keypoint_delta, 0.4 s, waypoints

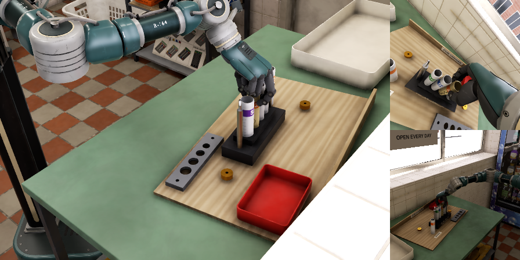R 101 610 898, -2 100 0, 87 1 -50, 22, tips 16 29 123, 23 65 125, 6 67 125, -10 40 61, -21 40 55. Base. Camera 748, -3 61 79, 100 5 0

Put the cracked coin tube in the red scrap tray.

R499497500514501492490500506t501511497i499495499m500494498r500501497l500501497 B500500500
